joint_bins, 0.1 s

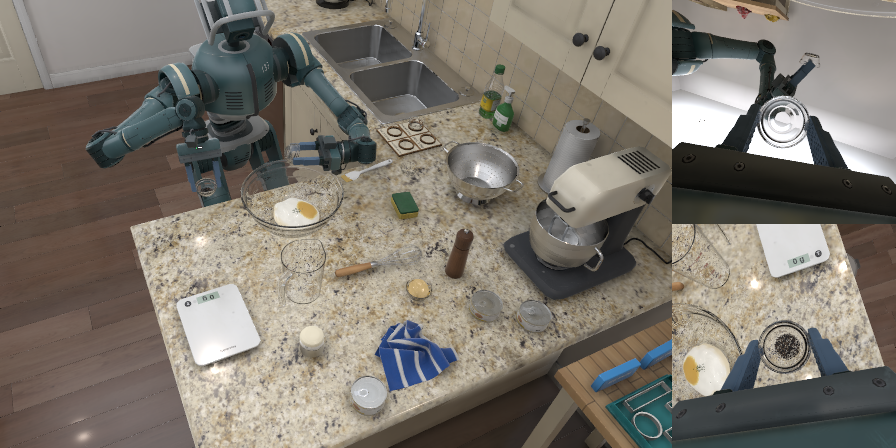R joints 79 64 -48 120 -106 108 60, 452 -323 225, 48 -12 -87, -26 -97 0, 57. L joints 66 10 -44 61 -44 81 109, 500 -64 258, -41 -91 5, 91 -41 2, 56. Torso joints 401. Base. Camera 1566 -745 1240, -56 44 -70, 58 81 5

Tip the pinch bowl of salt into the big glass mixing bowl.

137 118 113 113 127 129 139 110 132 134 128 129 122 140 126 108 129 128 128 128
